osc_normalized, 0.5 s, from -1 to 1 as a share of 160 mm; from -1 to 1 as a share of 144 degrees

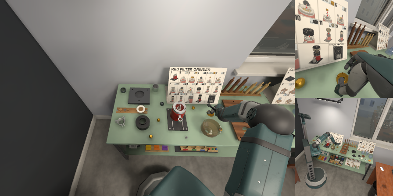R 652 270 55, 3 37 -93, 100 -7 0, 18, tips 17 24 106, 17 71 108, 6 43 74. Base. Head 49 54. Camera -12 228 861, 38 44 -81, 76 -65 0

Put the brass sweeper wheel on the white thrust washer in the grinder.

[0.087, -0.063, -0.183, 0.011, 0.004, -0.021, 0.62, 0.000, 0.000, 0.000, 0.000, 0.000, 0.000, 0.000, 0.000, 0.000, 0.000, 0.000, 0.000, 0.000, 0.000]
